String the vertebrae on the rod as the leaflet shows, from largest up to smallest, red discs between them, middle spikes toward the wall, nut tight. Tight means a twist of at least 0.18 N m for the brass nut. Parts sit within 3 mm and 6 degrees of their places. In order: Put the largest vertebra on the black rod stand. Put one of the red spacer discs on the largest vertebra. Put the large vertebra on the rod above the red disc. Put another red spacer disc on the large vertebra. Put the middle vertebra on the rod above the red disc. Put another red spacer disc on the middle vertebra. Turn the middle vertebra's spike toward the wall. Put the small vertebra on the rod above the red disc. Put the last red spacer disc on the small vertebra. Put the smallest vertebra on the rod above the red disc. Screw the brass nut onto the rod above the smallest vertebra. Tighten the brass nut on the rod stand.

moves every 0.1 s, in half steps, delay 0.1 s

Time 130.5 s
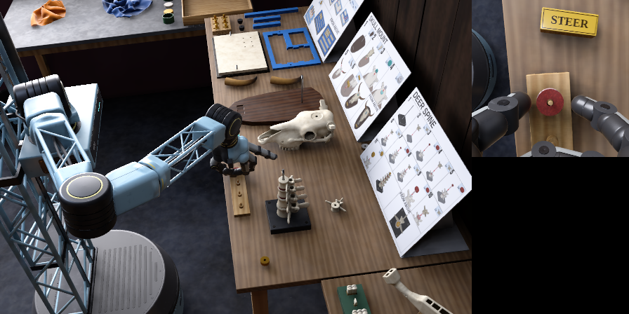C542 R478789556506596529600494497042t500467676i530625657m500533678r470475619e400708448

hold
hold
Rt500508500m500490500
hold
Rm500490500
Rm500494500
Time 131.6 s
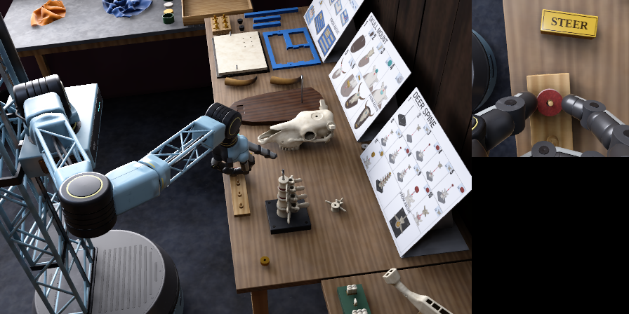C542 R478789556506596529600494497024t500474676i530625657m500522679r470475619e400707448

Rt500505498m500491497
Rt500506497m500491496
hold
R500498500
R500490500
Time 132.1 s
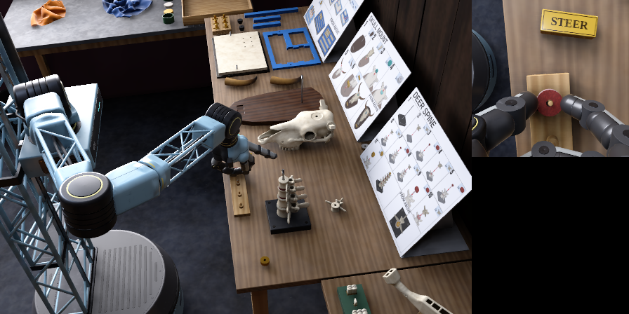C542 R478789556506596529600495497023t500475676i530625657m500521678r470475619e400707448

R500478500
R502460495499502498500
R507444482499506498500e484474494
R517430453500516500500
R529420428501528502500
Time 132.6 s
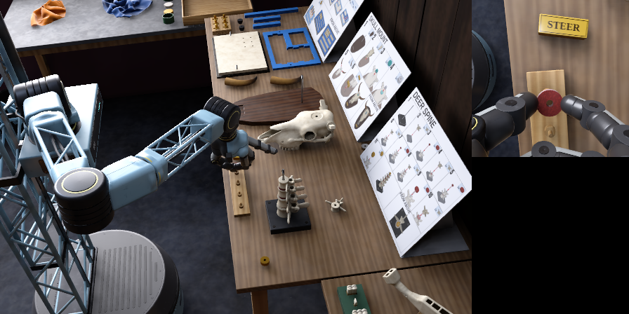C542 R479781554508596528600494495023t500475675i530625657m500521678r470475619e399703447

R537412410500536500500
R540412402500542500500
R540416397500546500500e446452487
R546422397500546500500
R556426399500546500500
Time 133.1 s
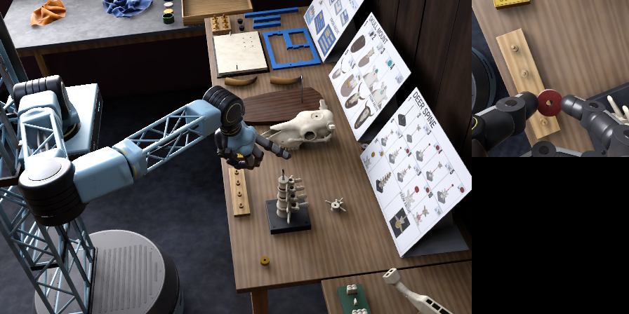C542 R488760532516595525593494464022t500475675i530625657m500521678r470475619e386690443

R565430404499542498500
R568438415499534498500
R564448428497526499500
R555466452497516499500
R541482473497508499500
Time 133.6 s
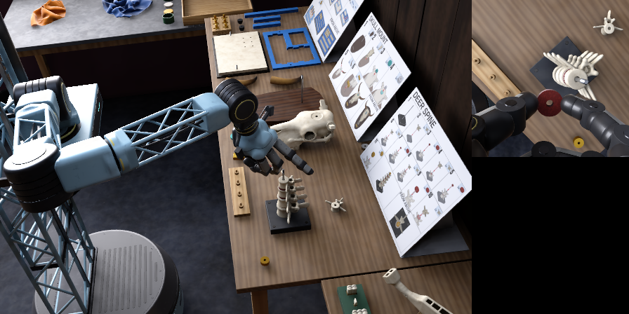C542 R504743508523595519576495435022t500475675i530625657m500521678r470475619e383680445

R522494490
R508500499
hold
R500500500
hold
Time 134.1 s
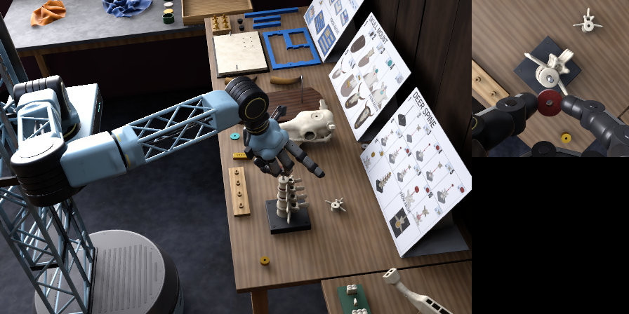C542 R509741504524596517573494432022t500475675i530625657m500521678r470475619e386679446

R504500505
R506502508502502499500
R509504509
R508504508
R510502507
